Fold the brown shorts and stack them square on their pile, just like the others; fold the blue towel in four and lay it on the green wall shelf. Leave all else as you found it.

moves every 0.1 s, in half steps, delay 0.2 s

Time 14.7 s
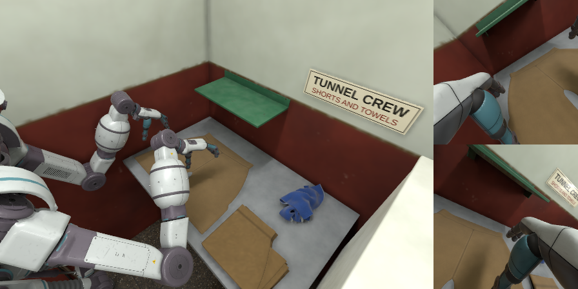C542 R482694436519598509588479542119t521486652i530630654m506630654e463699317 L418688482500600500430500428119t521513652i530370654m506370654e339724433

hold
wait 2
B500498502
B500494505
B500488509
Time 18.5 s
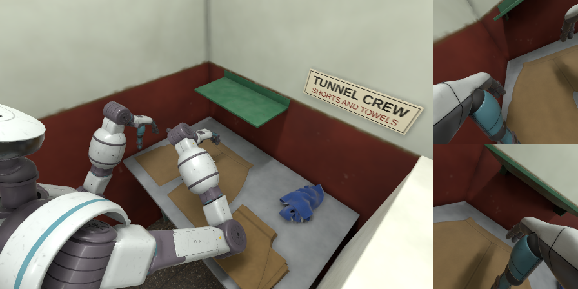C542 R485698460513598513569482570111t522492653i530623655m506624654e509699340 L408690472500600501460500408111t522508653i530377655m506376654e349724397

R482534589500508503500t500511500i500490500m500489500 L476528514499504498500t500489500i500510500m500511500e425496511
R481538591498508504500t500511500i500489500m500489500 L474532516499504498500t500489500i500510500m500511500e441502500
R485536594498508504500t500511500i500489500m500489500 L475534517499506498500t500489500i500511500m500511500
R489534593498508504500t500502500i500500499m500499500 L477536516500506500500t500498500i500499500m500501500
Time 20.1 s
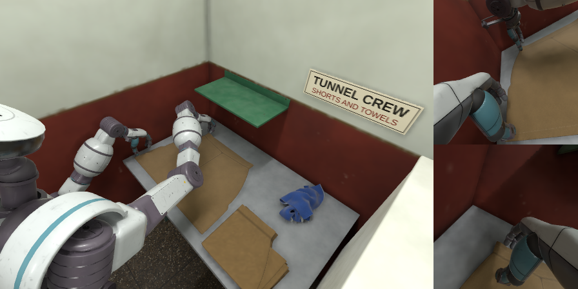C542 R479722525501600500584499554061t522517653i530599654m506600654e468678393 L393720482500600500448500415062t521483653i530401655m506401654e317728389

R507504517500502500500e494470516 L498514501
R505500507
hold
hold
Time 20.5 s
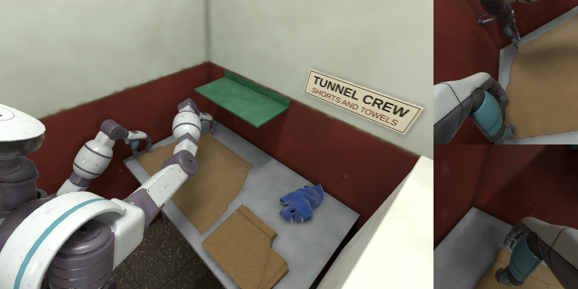C542 R481724530500600499586501551062t522517653i530599654m506600654e463669400 L392724482500600500447500415062t521483653i530401654m506401654e315729387

R499504496 L501506502
R497510492 L501514502
R498516490 L504518502500502500500
R496516488 L504518502
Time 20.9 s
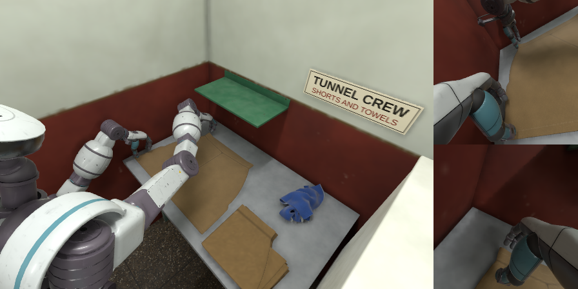C542 R481724530500600500586500551062t522517653i530599654m506600654e464669400 L392724482500600500447500415062t521483653i530401654m506401654e315729387

R496518488 L504518502
R497518492 L502520503
R498520494 L502518503
R499520496 L501516502
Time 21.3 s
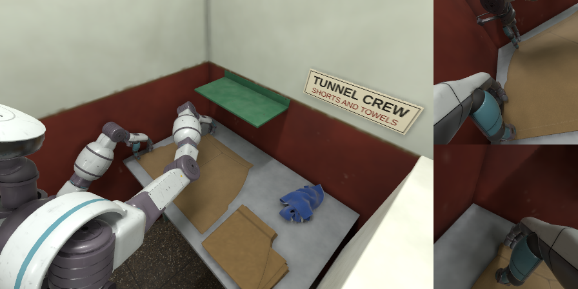C542 R480727527500600500586500551062t522517653i530599654m506600654e465673397 L393728483500600500446500416062t521483653i530401654m506401654e315729386

R499518496 L500514500
R500512497 L500510500
L500508500
R500506500
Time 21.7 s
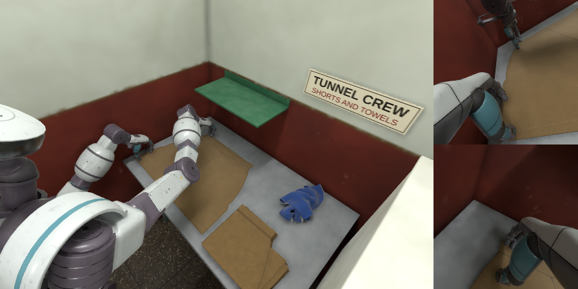C542 R480731526500600500586500551062t522517653i530599654m506600654e465675396 L393731483500600500446500416062t521484653i530401654m506401654e315730385

hold
hold
R499506498t500502500i500499500m500499500 L501506502t500498500i500502500m500502500
R496506498t500505500i500495500m500495500 L503506505t500495500i500505500m500505500
R496504498 L505506507
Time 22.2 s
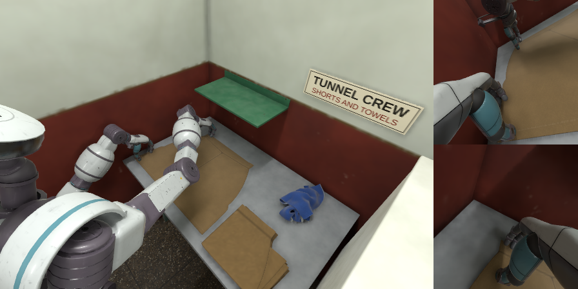C542 R480731526500600500586500551062t522517653i530599654m506600654e465676396 L393731483500600500446500416062t521483653i530401654m506401654e315730385

R494504499t500504500 L503506508i500505500m500505500
R493506497t500504500i500495500m500496500 L502506506t500496500i500505500m500505500
R493506497m500496500 L502506506t500496500m500505500
R493504497t500503500i500496500m500496500 L502506506t500496500i500504500m500505500
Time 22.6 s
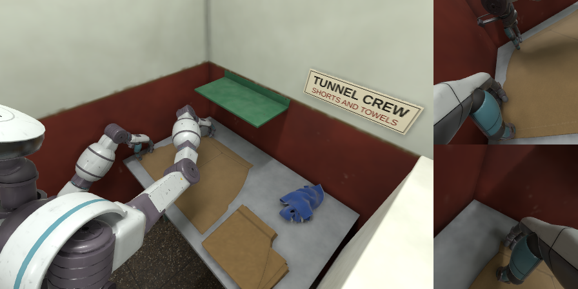C542 R479731526500600500586500551053t522521653i530595654m506596654e465676396 L394731484500600500446500416054t521481653i530406654m506406654e316730386

R493506497t500504500i500496500m500496500 L503506508t500495500i500504500m500505500
R493506497i500496500m500496500 L503506508t500495500i500504500m500505500
R493504497t500504500i500496500m500496500 L503506508t500495500i500504500m500505500
R493506497t500504500i500496500m500496500 L503506508t500495500i500504500m500505500
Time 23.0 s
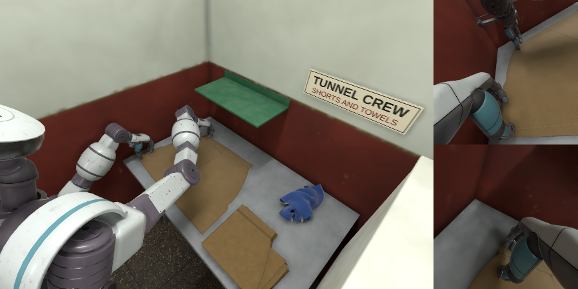C542 R478731525500600500586500551045t522525653i530590654m506592654e465677395 L395731485500600500446500416047t521478653i530410654m506412654e316730386

R493506497t500504500i500496500m500496500 L503506508t500494500i500504500m500505500
R493504497t500504500i500496500m500496500 L502506506t500494500i500504500m500505500
R493506497t500504500i500496500m500496500 L502508506t500494500i500504500m500505500
R494506499t500504500i500496500m500496500 L503508508t500494499i500504500m500505500
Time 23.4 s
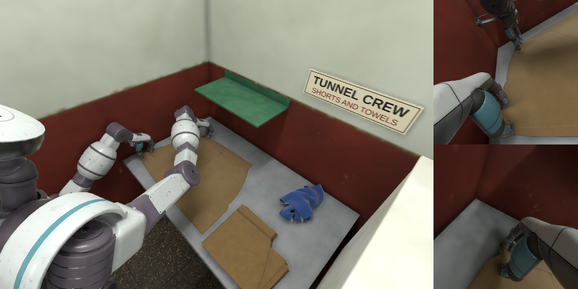C542 R477731524500600500586500551036t522530653i529586654m506588654e465678395 L396731486500600500446500416038t521475654i530415654m506418654e317729387

R494506499t499504500i500496500m500496500 L503508508t500493499i500504500m500505500
R492506499t499504500i500496500m500496500 L503508508t500493500i500504500m500505500
R492506499t500504500i500496500m500496500 L503506508i500504500m500505500
R493506497t500504500i501496500m500495500 L503506508t500495500i500504500m500505500
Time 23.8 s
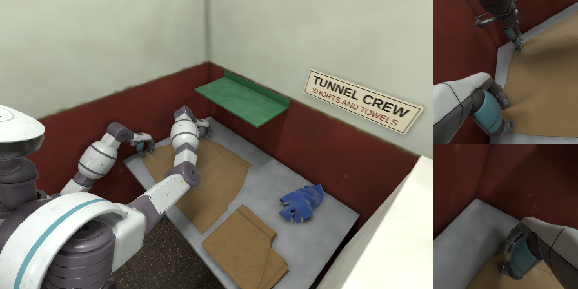C542 R476731524500600500586500551028t522534653i529582654m506584654e465679394 L396731487500600500446500416028t521470653i529419654m506424654e318729388

R493506497t500504500i501496500m500495500 L503508508t500493500i500504500m500505500
R493506497t500504500i500496500m500495500 L503508508t500493499i500504500m500505500
R492506499t500504500i500496500m500495500 L503508508t500496500i500504501m500505500
Rt500504500i500496500m500495500 Lt500499499i500504500m500505499
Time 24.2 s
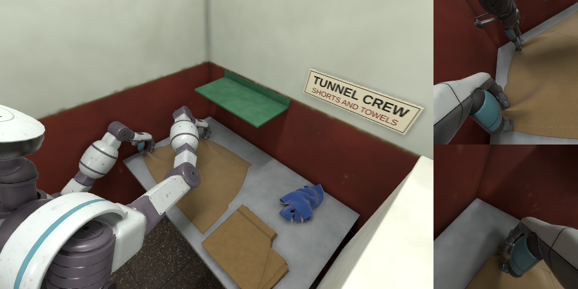C542 R475731523500600500586500551018t522539653i530577654m506579654e465680394 L397731488500600499446499416018t521466654i529424654m506430655e319728389

Rt500504500i500495500m500495500 Li500505500m500505500
Rt500505500i500495500m500495500 Li500506500m500505500
Rt500505500i500495500m500495500 Lt500499500m500504500
Rt500505500i500495500m500495500 Li500506500
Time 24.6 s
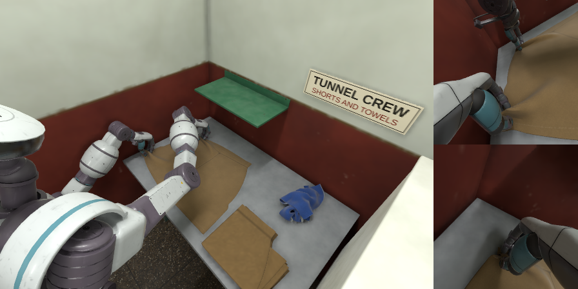C542 R474731523500600500586500551010t522543653i530573655m506574655e465681393 L397731489500600500446500416013t521465653i529429655m506435654e319728390

Rt500506500i500494500m500494500 Li500507499
Rt500507499i500494499m500494499 Li500507499
Rt500503499i500492499m500494499 Lt501488498i500507497m500504498
Ri500497499m500493499 Lt502479495i500511495m500507497
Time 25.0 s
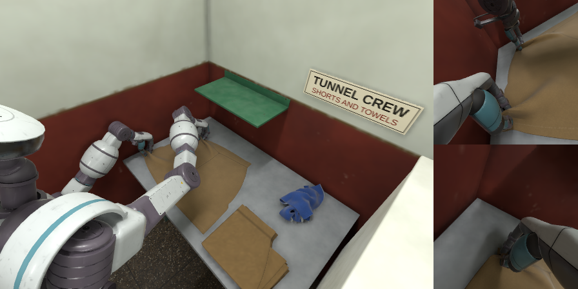C542 R474731523500600500586500551003t521546654i530569656m506569655e465680393 L397731489500600500446500416007t521465653i529436655m506439655e319728390

Rt501510498i500494498m500497499 Lt503471491i499515493m501509496
Rt502521494i499489495m500495497 Lm501508496
Rt503530489i499483492m501493495 Li499516493
Rt503532488i499480492m501491495 Lt503475491
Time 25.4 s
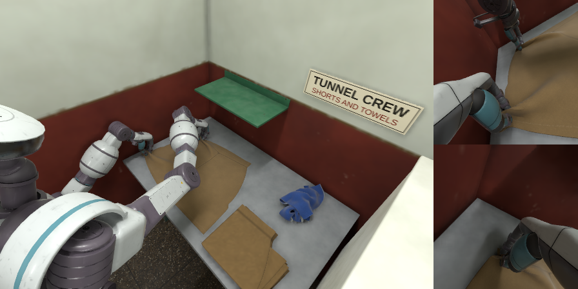C542 R474731523500600500586500551001t521545655i530567656m506566655e465680393 L397731489500600500446500416000t521459653i528438654m506441654e319728390

Lt503474491i502517493
hold
hold
Rm500490495
